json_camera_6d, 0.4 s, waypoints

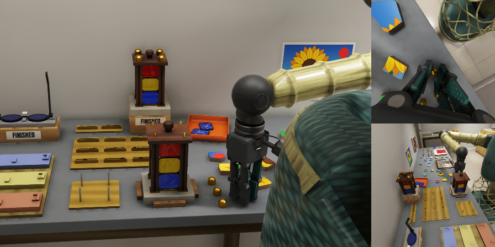R 131 153 1177, -4 92 39, -71 25 -65, 17. Base. Camera 1426, 3 -92 -40
{"arm": {"position": [0.131, 0.153, 1.177], "rotation": [0.700, 0.303, -0.646, -0.713, 0.252, -0.654], "gripper": 0.017}, "base": [0.000, 0.000, 0.000]}

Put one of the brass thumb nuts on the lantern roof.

{"arm": {"position": [0.112, 0.046, 1.138], "rotation": [0.810, 0.259, -0.526, -0.585, 0.298, -0.755], "gripper": 0.009}, "base": [0.000, 0.000, 0.000]}
